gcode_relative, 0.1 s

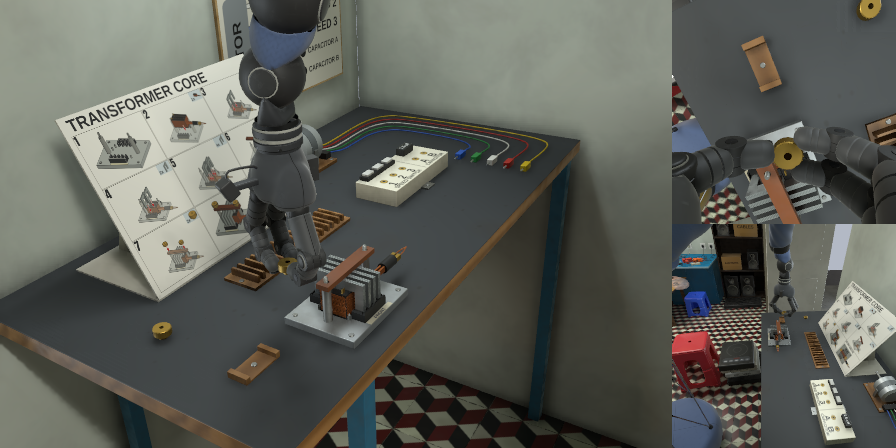R 596 -489 918, 1 1 -100, 13 -99 0, 14, tips 0 -19 158, 15 17 160, -15 17 160. Camera 833 261 1390, -34 -82 -46, -92 40 -5

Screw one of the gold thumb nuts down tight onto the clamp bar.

G91 G1 X-15.4 Y0.2 Z0.4 A0.1 B-0.2 C6.9 S0.0
